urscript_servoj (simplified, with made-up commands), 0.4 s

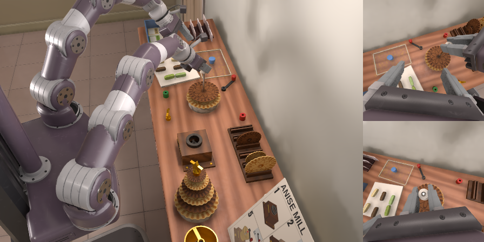R joints -44 71 -11 54 142 -35 58, 615 238 191, 65 14 -75, 20 -98 -1, 25. L joints 30 39 14 71 -135 -50 -103, 590 357 226, 46 -36 -81, -69 -72 -8, 94. Torso joints 775. Base. Camera 96 -701 1035, 27 63 -73, 90 -43 -3
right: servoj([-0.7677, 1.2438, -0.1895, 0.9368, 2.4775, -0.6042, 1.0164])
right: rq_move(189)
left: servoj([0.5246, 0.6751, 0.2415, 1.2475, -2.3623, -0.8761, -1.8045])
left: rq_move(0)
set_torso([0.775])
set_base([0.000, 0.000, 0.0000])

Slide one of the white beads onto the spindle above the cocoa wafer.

right: servoj([-0.7693, 1.3571, -0.1367, 0.8838, 2.3462, -0.5217, 1.1658])
right: rq_move(210)
set_base([0.000, 0.000, -0.0002])
